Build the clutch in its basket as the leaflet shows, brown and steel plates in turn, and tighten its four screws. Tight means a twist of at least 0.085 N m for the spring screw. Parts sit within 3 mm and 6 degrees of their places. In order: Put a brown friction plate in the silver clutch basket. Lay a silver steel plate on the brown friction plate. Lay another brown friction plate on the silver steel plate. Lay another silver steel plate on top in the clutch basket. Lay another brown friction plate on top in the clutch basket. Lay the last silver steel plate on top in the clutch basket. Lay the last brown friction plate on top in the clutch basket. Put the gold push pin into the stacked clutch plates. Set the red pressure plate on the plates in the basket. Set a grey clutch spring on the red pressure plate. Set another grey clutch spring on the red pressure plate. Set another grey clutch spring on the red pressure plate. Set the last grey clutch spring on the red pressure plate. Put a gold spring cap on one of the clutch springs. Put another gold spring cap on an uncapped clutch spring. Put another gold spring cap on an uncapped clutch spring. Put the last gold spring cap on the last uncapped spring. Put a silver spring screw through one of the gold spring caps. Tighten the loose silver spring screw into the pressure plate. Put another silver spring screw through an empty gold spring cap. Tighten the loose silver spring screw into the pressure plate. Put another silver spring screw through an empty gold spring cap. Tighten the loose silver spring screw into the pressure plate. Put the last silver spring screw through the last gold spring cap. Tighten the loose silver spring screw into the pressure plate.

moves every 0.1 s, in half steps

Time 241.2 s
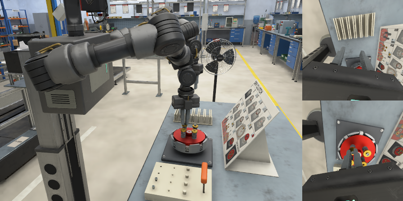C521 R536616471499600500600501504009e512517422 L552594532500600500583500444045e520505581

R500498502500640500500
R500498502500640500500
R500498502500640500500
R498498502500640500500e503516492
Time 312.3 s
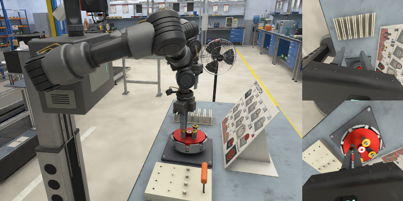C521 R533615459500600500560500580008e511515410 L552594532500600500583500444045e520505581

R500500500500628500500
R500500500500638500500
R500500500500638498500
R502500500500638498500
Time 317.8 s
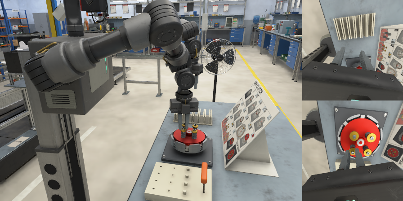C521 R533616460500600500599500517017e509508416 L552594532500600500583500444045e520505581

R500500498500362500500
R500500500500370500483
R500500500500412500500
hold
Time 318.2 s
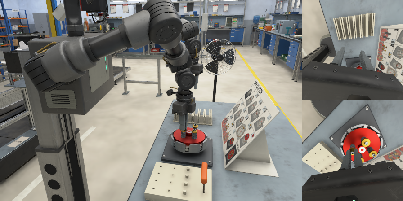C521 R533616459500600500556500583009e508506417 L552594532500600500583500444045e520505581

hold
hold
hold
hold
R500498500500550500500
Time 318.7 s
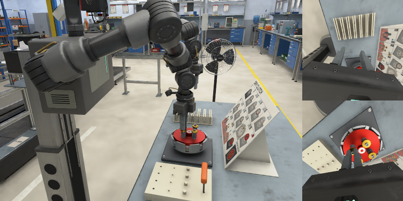C521 R533616459500600500554500584009e508506418 L552594532500600500583500444045e520505581

R500498500500600500500
R500498500500634500500
R500498500500638500500
R500498500500638498500
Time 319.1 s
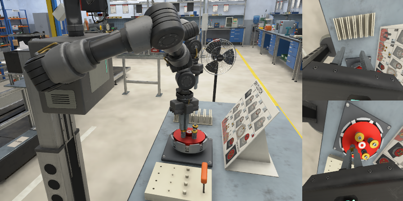C521 R533616459500600500596500528009e510511414 L552594532500600500583500444045e520505581

R500498500500638498500e509528481
R500498500500638498500
R500498500500638500500
R500500500502638500500e507530483
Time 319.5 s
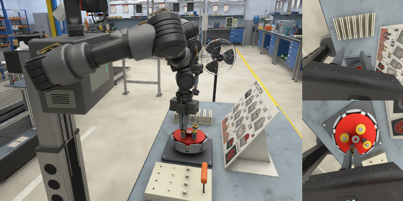C521 R533616459500600499582500442009e512516410 L552594532500600500583500444045e520505581

R500500500502638498500
R500500500500638498500
R500500500500638500500
R500500500500638500500e503522492
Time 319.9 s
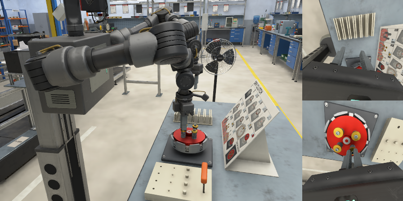C521 R533616459500600500506500400009e513522407 L552594532500600500583500444045e520505581

R500500500500638500500e500502500
R500500500500638500500
R500500500500638500500e500498502
R500500500500638500500e500502500
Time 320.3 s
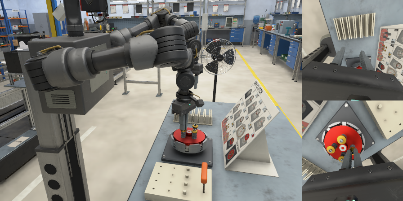C521 R533616459500600500425500433009e513524407 L552594532500600500583500444045e520505581

R500500500500638500500e498490504
R500500500500638500500
R500500500500638500500e500498502
R500500500500638500500e500500500
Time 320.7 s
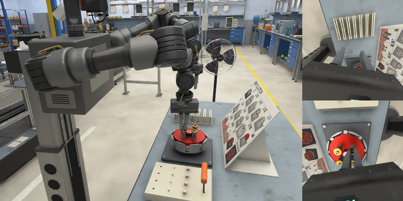C521 R533616459500600500401500517009e513524407 L552594532500600500583500444045e520505581

R500500500500638500500e498492504
R500500500500638500500e500500500
R500500500500628500515
R500500500500588500509
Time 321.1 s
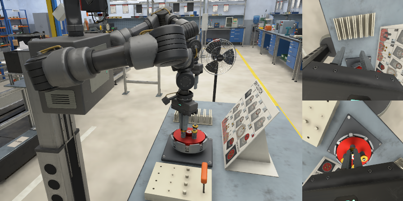C521 R533616459500600500451500587009e513523407 L552594532500600500583500444045e520505581

R500500500500540500500
hold
hold
hold
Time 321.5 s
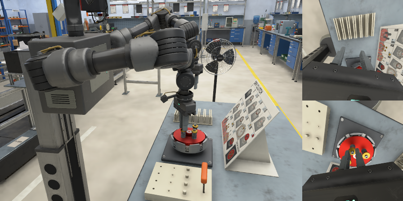C521 R533616459500600500467500594018e513525406 L552594532500600500583500444045e520505581

R500498500500450500500
R500498500500400500500e497476508
R500498500500366500500
R498498500500364500500e493464515
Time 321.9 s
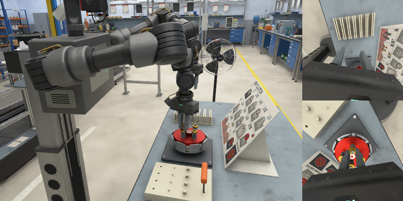C521 R533616459500600500419500558018e513521408 L552594532500600500583500444045e520505581

R498500500500362500500
R498498500500360500500
R500498500500360500500e493470515
R500498500500362500500
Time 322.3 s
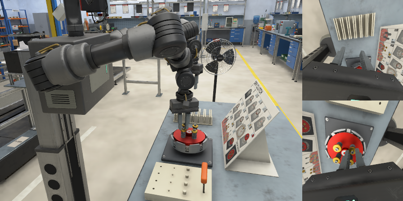C521 R533616459500600500404500473018e511516410 L552594532500600500583500444045e520505581

R500500500500362500500e492468521
R500500500500362500500
R500500498500362500500
R500500500500362500500
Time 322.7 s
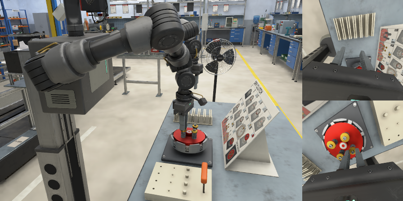C521 R533616459500600500461500408018e510510414 L552594532500600500583500444045e520505581

R500500498500362500500e495484510
R500498500500362500500
R500498500500362500500e498496502
R500500500500362500500e500502498
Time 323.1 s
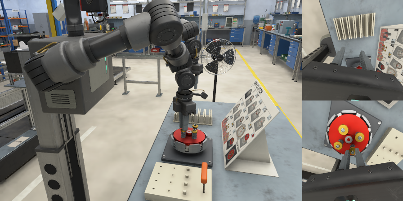C521 R533616460500600500548500412018e509507416 L552594532500600500583500444045e520505581

R500500500500362500500e502504496
R500500498500362500500e502502496
R498500500500362500500
R498500500500362502500e500502500
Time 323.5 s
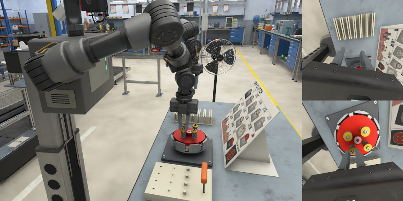C521 R533616459501600500598499483018e509508415 L552594532500600500583500444045e520505581

R500500500500362500500
R500500500500362500500e502506496
R500500498500362500500
R500498500500370500483
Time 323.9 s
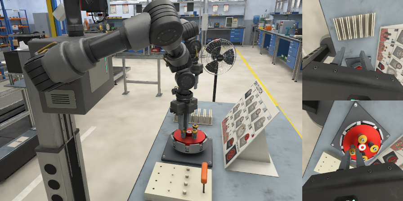C521 R533616459500600500575500566018e509508416 L552594532500600500583500444045e520505581

R500500500500412500500
hold
hold
hold
hold
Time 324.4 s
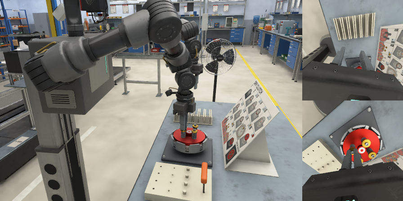C521 R533616459500600500554500584009e508506417 L552594532500600500583500444045e520505581

hold
R498500500500550500500
R498500500500600500500
R498500500500634500500
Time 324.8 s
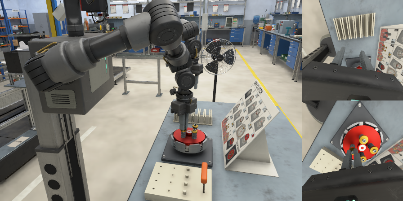C521 R533616459501600500582500557009e509507416 L552594532500600500583500444045e520505581

R498500502500638500500
R498500502502640500500
R500500502502640500500e508528479
R500500502502638500500
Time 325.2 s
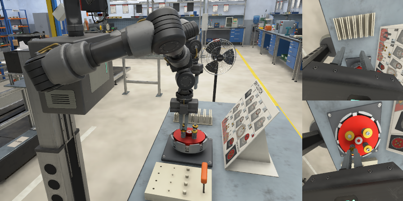C521 R533616459500600500596500472009e511513412 L552594532500600500583500444045e520505581

R500500502500638500500
R500500502500640500500
R500500502500638500500
R500500502502638498500e505526486
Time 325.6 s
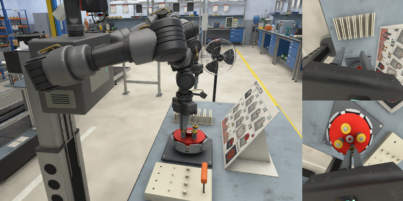C521 R533616459500600499538500408009e512519409 L552594532500600500583500444045e520505581

R500500502500640498500
R500500502500640498500
R500500500500638500500e502510496
R500500500502638500500
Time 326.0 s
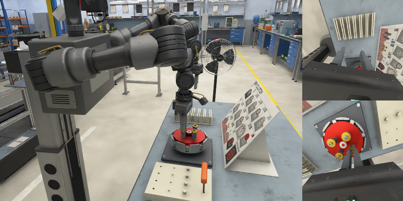C521 R533616459500600500451500413009e513523407 L552594532500600500583500444045e520505581

R500500500502638500500e500498500
R500500500500640500500e500502498
R500500500500638500500e500498504
R500500500500638500500e500502500
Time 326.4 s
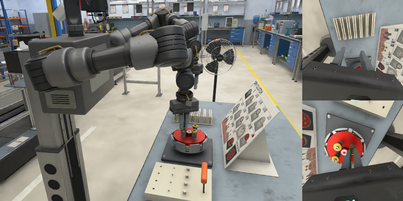C521 R533616459500600500401500484009e513523407 L552594532500600500583500444045e520505581

R500500500500638500500e500498502
R500500500500638500500e500500502
R500500500500638500500e500502500
R500500500500638500500e500500500
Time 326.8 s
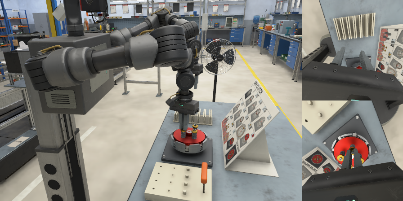C521 R533616459500600500426500567009e513523407 L552594532500600500583500444045e520505581

R498500500500630500514
R498500500500588500509
R498500500500542500500
hold
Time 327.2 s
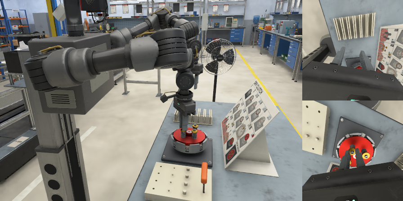C521 R533616459500600500468500595018e513525407 L552594532500600500583500444045e520505581

hold
hold
R500500500500450500500e496482504
R500500500500400500500
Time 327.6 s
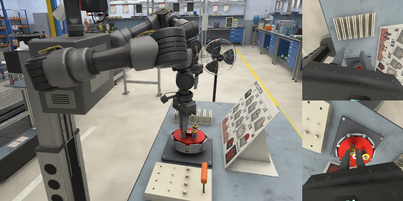C521 R533616459500600500452500588018e513524407 L552594532500600500583500444045e520505581

R500498500500368500500
R498498500500362500500e495470512
R500500500500362500500
R500500500500360500500
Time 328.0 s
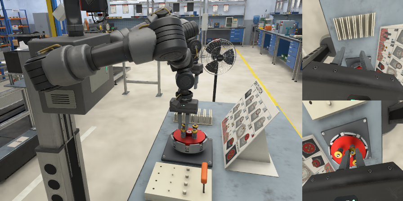C521 R533616459500600500402500518018e512518409 L552594532500600500583500444045e520505581

R500500500500362500500e493470517
R500500500500360500500
R500498498500362500500e490464521
R500500500500362500500
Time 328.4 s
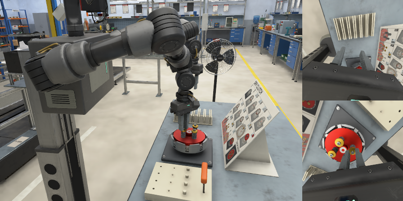C521 R533616459500600500425500434018e511513412 L552594532500600500583500444045e520505581

R500498500500362500500
R498500500500362500500
R500498498500362500500e495484512
R500500498500364500500e498494504
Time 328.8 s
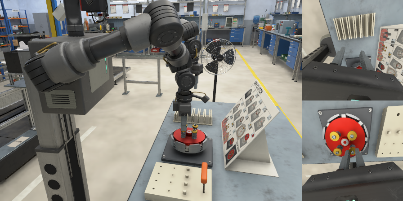C521 R533616459500600500505500400018e509508415 L552594532500600500583500444045e520505581

R500500500500362500500e500500500
R500500500500362500500e502506496
R500500500500362500500
R500500500500364500500e500500500
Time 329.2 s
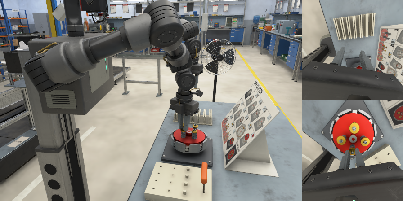C521 R533616459500600500581500441018e509508415 L552594532500600500583500444045e520505581

R498500500500362500500e500498500
R498500500500362500500e502504496
R500500498500362500500e500500500
R500500500500362500500e500500502
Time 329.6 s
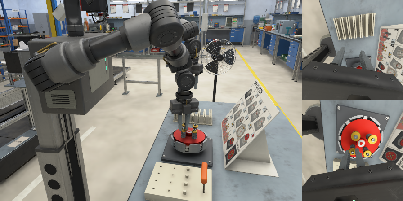C521 R533616459500600500597500526018e509508415 L552594532500600500583500444045e520505581

R500498500500362500500e502504498
R500498500500370500483
R500500500500412500500
R500500500
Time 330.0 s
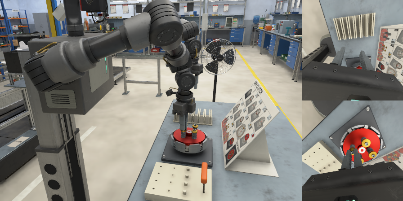C521 R533616459500600500556500583009e509508416 L552594532500600500583500444045e520505581

hold
hold
hold
hold
R500500500500550500500
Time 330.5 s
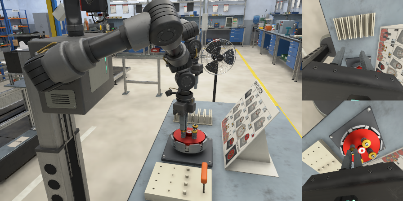C521 R533616459500600500556500583009e509507416 L552594532500600500583500444045e520505581

R500500500500600500500
R500500500500634500500
R500500500500636500500
R500500500500638500500
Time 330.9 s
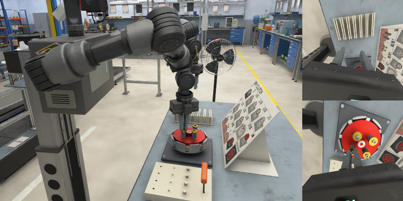C521 R533616459500600500599500515009e510512413 L552594532500600500583500444045e520505581

R500500500500638500500
R500500500500638500500
R500500500502638500500
R500500500502638500500
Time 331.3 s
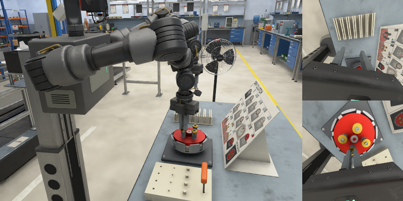C521 R533616459500600500573500432009e512519409 L552594532500600500583500444045e520505581

R500500500500638498500e505526488
R500500500500638500500
R500500500500638500500e502512498
R500500500500638500500e500504500
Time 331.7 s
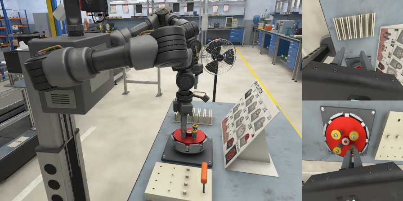C521 R533616459500600500493500400009e513524407 L552594532500600500583500444045e520505581

R500500500500638500500e500498504
R500500500500638500500e500500502
R500500500500638500500e500500500
R500500500500638500500e500502502
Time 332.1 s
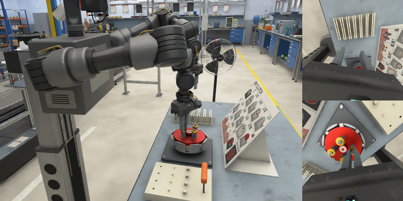C521 R533616459500600500417500444009e513523407 L552594532500600500583500444045e520505581

R500500500500638500500e500500502
R500500500500638500500e500498504
R500500500500638500500e500502500
R500500500500638500500e500500502
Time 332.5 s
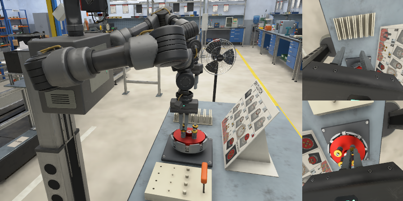C521 R533616459500600500404500529009e513523407 L552594532500600500583500444045e520505581

R500500500500640500500e500504500
R500500500500638500500e500502500
R500500500500630500515e500500500
R500500500500588500509
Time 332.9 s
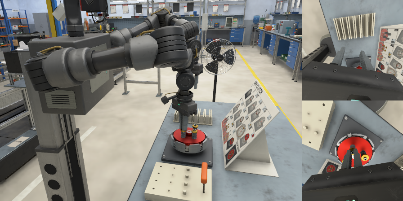C521 R533616459500600500460500592014e513524407 L552594532500600500583500444045e520505581

R500500500500542500500
hold
R500500500
hold
hold
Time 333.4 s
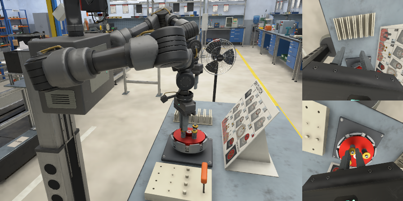C521 R533616459500600500469500595018e513524407 L552594532500600500583500444045e520505581

R498500500500450500500
R498500500500400500500
R500500500500364500500e495470512
R500500500500362500500
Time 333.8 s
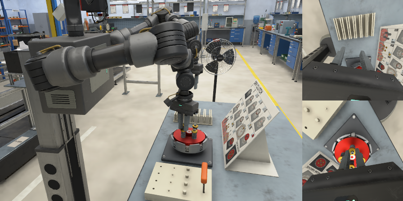C521 R533617459500600500419500559018e513521408 L552594532500600500583500444045e520505581

R500498500500362500500e493466517
R498498500500362500500
R500498500500362500500e491466517
R500500500500362500500
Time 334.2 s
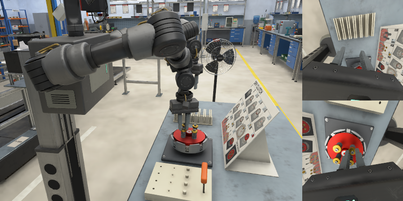C521 R533617459500600500403500474018e511515411 L552594532500600500583500444045e520505581

R500500500500362500500
R500500500500362500500e491470519
R498500498500362500500
R500498498500364500500e493480513
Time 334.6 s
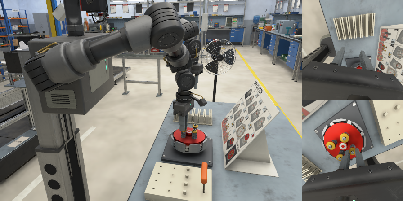C521 R533617459500600500460500408018e510510415 L552594532500600500583500444045e520505581

R500498500500362500500
R500498500500360500500e500500500
R500500500500360500500e502502498
R500502500500362500500e502504496
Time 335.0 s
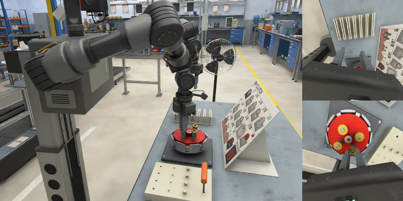C521 R533616459500600500547500411018e509509415 L552594532500600500583500444045e520505581

R500500500500362500500e498496504
R500498500500362500500e498496502
R500498500500362500500e502504498
R500500500500362500500
